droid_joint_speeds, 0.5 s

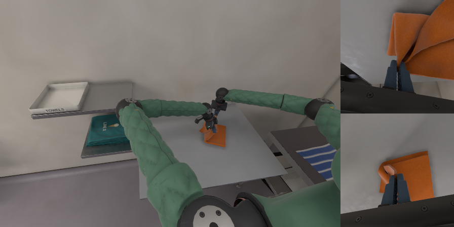R joints 78 32 -94 84 -107 77 79, 895 -132 143, 12 -5 -99, -39 -92 0, 4. L joints 84 27 -108 97 101 -48 -51, 734 -68 132, -12 -44 -89, 93 -37 6, 5. Torso joints 831. Base. Camera 31 334 966, 73 -9 -67, -10 -99 2

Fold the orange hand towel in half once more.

[-0.07, 0.10, 0.03, 0.07, -0.02, -0.15, -0.02, 0.95, 0.15, -0.22, -0.21, 0.01, -0.27, -0.06, 0.39, 1.00, -0.004, 0.000, 0.000, 0.000]
